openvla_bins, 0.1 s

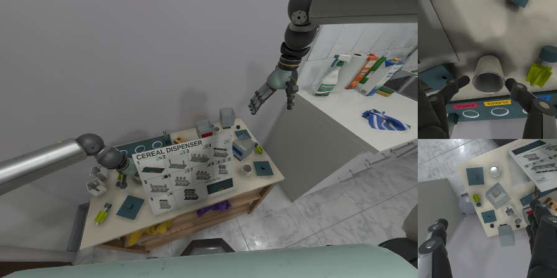R 242 -125 540, 0 67 74, -100 4 -4, 126, tips 0 -75 145, 23 74 147, 0 74 147, -23 74 147. L -366 174 719, -1 46 89, -100 4 -3, 57, tips 0 39 145, 23 -103 129, 0 -36 147, -23 -102 129. Base. Head -3 48. Camera 709, 0 -67 -75

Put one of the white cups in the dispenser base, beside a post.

128 128 128 128 128 128 255 128 128 128 128 128 128 128 128 128 128 128 128 128 128 129 128 128 128 97 128 127 128 128 128 128 128 129 128 128 128 128 128 128 128 128 128
